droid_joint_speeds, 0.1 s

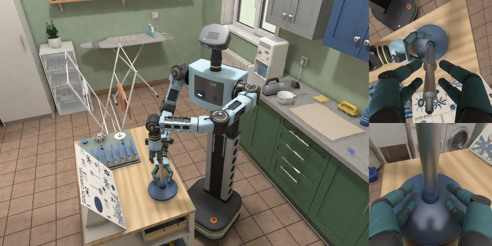R joints 7 18 -38 88 33 -23 74, 516 -12 45, 65 58 -49, 67 -74 0, 55, tips 19 -36 131, 19 36 131, -19 36 131, -19 -36 131. L joints 82 2 -82 57 80 -92 -90, 542 -13 232, 0 0 -100, 81 58 0, 29, tips 19 22 131, 19 -23 131, -19 -23 131, -19 23 131. Torso joints 852. Base. Camera 1239 735 1155, -64 -52 -57, -63 78 -1

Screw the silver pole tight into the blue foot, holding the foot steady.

[0.00, 0.00, 0.00, 0.01, 0.00, 0.00, 0.00, 0.50, 0.000, 0.000, 0.000, 0.000, 0.000, 0.000, 0.000, 0.000, 0.000, 0.000, 0.000, 0.000, -0.07, 0.10, 0.13, 0.09, -0.15, -0.05, 2.17, 0.74, 0.000, 0.000, 0.000, 0.000, 0.000, 0.000, 0.000, 0.000, 0.000, 0.000, 0.000, 0.000, -0.001, 0.000, 0.000, 0.00]
